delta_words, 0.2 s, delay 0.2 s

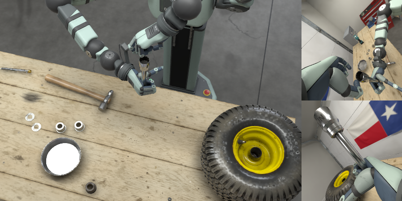R 17 973 596, 100 5 -1, -1 2 -100, 46, tips 6 -25 96, 17 34 55, 5 34 55, -8 29 52. L -28 806 603, -4 100 0, 97 4 23, 22, tips 14 -15 91, 13 -63 91, 5 -37 62, -9 -34 55. Camera 1271, -2 88 48, 100 2 0

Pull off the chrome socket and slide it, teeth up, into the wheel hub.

R right 0 tipaway 0 open 1t499499500i500500500m500503495r500504494 L near 1 open 4t500504506i500494508m499500510r500500500
